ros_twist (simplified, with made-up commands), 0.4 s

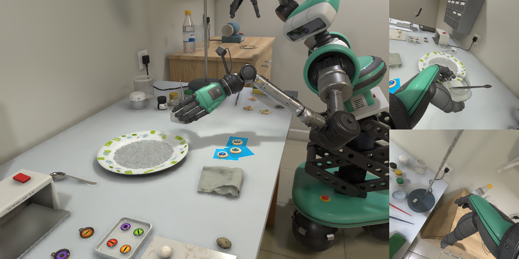R 522 28 323, 0 0 -100, 100 0 0, 96, tips 15 -12 123, 21 106 124, 4 106 125, -13 107 122, -28 104 102. L 578 611 88, 82 -11 -57, -14 -99 0, 67, tips 15 -6 124, 21 -89 126, 4 -89 125, -13 -88 122, -28 -85 109. Camera 210 1420 414, 35 -84 -42, -93 -37 -3

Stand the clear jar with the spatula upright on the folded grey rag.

right_twist: {linear: {x: 0.000, y: 0.000, z: 0.000}, angular: {x: 0.00, y: 0.00, z: 0.00}}
right_gripper: {position: 0.096}
right_thumb: {thumb_x: 0.000, thumb_y: 0.000, thumb_z: 0.000}
right_index: {index_x: 0.000, index_y: 0.000, index_z: 0.000}
right_middle: {middle_x: 0.000, middle_y: 0.000, middle_z: 0.000}
right_ring: {ring_x: 0.000, ring_y: 0.000, ring_z: 0.000}
right_little: {little_x: 0.000, little_y: 0.000, little_z: 0.000}
left_twist: {linear: {x: -0.116, y: 0.141, z: 0.022}, angular: {x: 0.00, y: 0.00, z: 0.17}}
left_gripper: {position: 0.053}
left_thumb: {thumb_x: 0.000, thumb_y: 0.000, thumb_z: 0.000}
left_index: {index_x: 0.000, index_y: 0.000, index_z: 0.000}
left_middle: {middle_x: 0.000, middle_y: 0.000, middle_z: 0.000}
left_ring: {ring_x: 0.000, ring_y: 0.000, ring_z: 0.000}
left_little: {little_x: 0.000, little_y: 0.000, little_z: 0.000}
